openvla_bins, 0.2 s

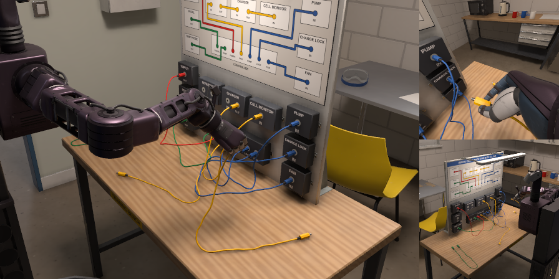R 84 14 1123, 30 40 87, 75 46 -47, 4, tips 14 27 104, 13 49 105, 6 37 52, -8 36 47, -18 35 43. Base. Camera 1568, 0 -89 -45

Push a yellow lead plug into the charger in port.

128 128 128 128 128 128 0 128 128 128 128 128 128 128 128 128 128 128 128 128 128 128 120 170 128
